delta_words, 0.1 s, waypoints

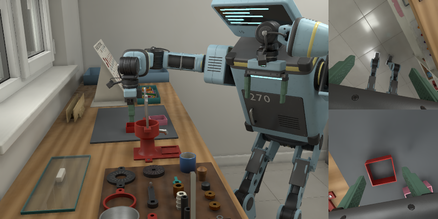R -141 410 1342, 0 100 1, -5 -1 100, 74. L 325 278 1097, 0 100 0, -78 0 63, 110. Base. Camera 1328, -1 28 96, 100 2 0

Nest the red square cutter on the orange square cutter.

R left 1 down 5 near 6 tipnear 1 L away 1 B500500500
